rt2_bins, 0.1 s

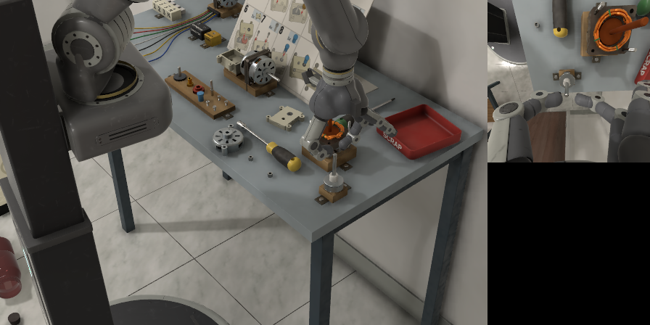R 478 -150 116, 1 -2 -100, 100 8 1, 20, tips 0 -23 158, 30 121 160, 0 20 160, -30 124 157. Camera -217 -1133 1046, 34 70 -62, 88 -47 -4

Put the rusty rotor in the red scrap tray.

0 134 139 134 115 126 129 222 128 128 128 128 128 128 128 128 128 128 128 128
